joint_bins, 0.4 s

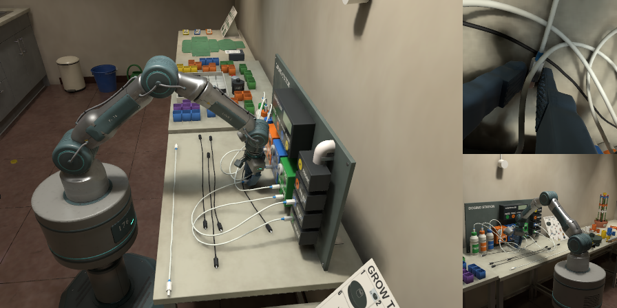R joints -21 44 85 16 56 -28, 579 273 20, -15 19 -97, -61 76 24, 18. Torso joints 85. Base. Camera 821 -759 849, -24 79 -56, 96 30 1

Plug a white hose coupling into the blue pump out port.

130 122 144 130 119 123 51 128 128 128 128
